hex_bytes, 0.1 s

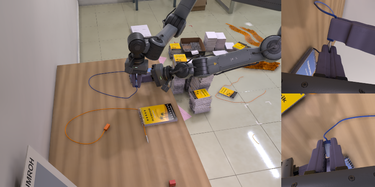R -24 762 941, -1 100 -1, -98 -1 17, 13. L -11 769 989, -92 34 18, -33 -94 6, 3. Base. Camera 830, -1 66 75, 100 1 0

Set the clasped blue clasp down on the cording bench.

7F78027FF800800800FFE8167FE801800800800FEC800800800
